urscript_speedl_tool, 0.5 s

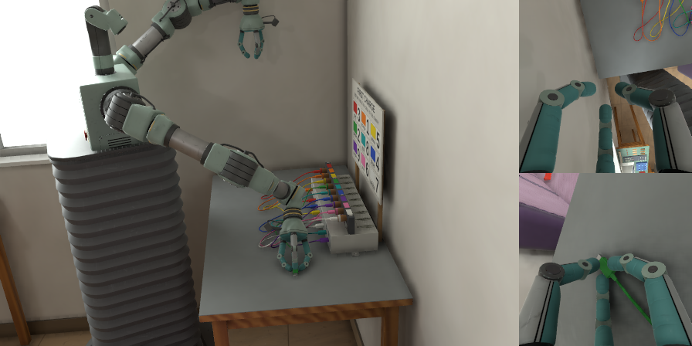R 47 890 1349, -3 64 -77, 2 77 64, 15, tips 0 -17 144, 14 3 143, -15 3 143. L -47 375 2044, 0 100 0, 37 0 -93, 30, tips 0 23 147, 20 -11 147, -20 -11 147. Camera 902, -3 39 92, 100 7 0

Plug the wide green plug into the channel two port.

speedl(in_tool([-0.001, 0.004, 0.005, 0.00, 0.00, 0.00]), a=5) # right
rq_move(255) # right
set_thumb([0.000, 0.005, -0.001]) # right
set_index([-0.007, -0.003, -0.003]) # right
set_middle([0.006, -0.004, -0.003]) # right
speedl(in_tool([0.000, 0.002, 0.000, 0.00, 0.00, 0.00]), a=5) # left
rq_move(200) # left
set_thumb([0.000, 0.000, 0.000]) # left
set_index([0.000, 0.000, 0.000]) # left
set_middle([0.000, 0.000, 0.000]) # left
